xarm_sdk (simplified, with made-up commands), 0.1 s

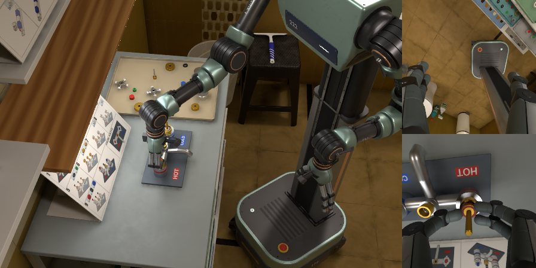R 588 -148 932, 0 0 -100, 68 74 0, 16, tips 0 -18 130, 12 15 131, -12 15 131. L 243 249 967, -1 -2 -100, -7 -100 2, 126, tips 0 75 145, 12 -74 147, -12 -74 147. Base. Camera 996 778 2244, -34 -55 -76, -84 54 -1
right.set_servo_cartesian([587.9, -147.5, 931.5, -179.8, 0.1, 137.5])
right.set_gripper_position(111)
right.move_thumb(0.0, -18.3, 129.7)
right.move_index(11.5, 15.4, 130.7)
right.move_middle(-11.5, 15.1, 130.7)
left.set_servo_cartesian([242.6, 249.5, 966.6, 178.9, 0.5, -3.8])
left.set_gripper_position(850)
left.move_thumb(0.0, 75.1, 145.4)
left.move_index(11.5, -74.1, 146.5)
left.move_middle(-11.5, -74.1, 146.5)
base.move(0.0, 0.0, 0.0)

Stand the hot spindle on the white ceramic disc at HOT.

right.set_servo_cartesian([589.0, -147.2, 929.4, -179.8, 0.1, 137.5])
right.set_gripper_position(12)
right.move_thumb(0.0, -12.5, 126.7)
right.move_index(11.5, 10.5, 128.4)
right.move_middle(-11.5, 11.2, 129.3)
left.set_servo_cartesian([242.8, 249.6, 966.5, 179.0, 0.4, -3.7])
base.move(-0.1, -0.1, 0.0)
